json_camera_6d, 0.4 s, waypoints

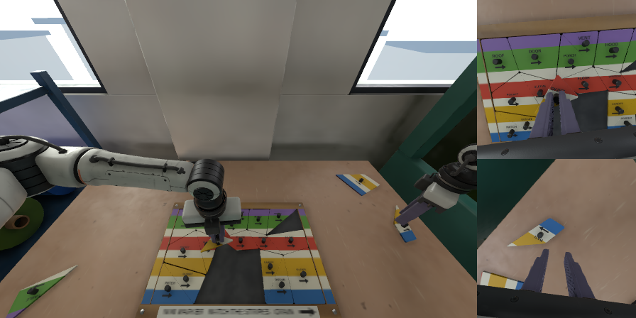R 536 187 516, 0 74 67, -81 40 -44, 31. L -61 230 470, -1 74 67, 100 -5 6, 11. Base. Head 0 42. Camera 564, 0 -74 -67
{"right": {"position": [0.536, 0.187, 0.516], "rotation": [0.593, 0.541, -0.596, -0.805, 0.396, -0.441], "gripper": 0.031}, "left": {"position": [-0.061, 0.230, 0.470], "rotation": [-0.081, -0.669, 0.739, 0.997, -0.050, 0.064], "gripper": 0.011}, "base": [0.000, 0.000, 0.000], "head": [0.001, 0.733]}

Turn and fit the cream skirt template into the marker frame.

{"right": {"position": [0.587, 0.198, 0.534], "rotation": [0.710, 0.468, -0.526, -0.704, 0.478, -0.525], "gripper": 0.031}, "left": {"position": [-0.052, 0.264, 0.466], "rotation": [-0.374, -0.617, 0.693, 0.927, -0.251, 0.277], "gripper": 0.000}, "base": [0.000, 0.000, 0.000], "head": [0.001, 0.733]}
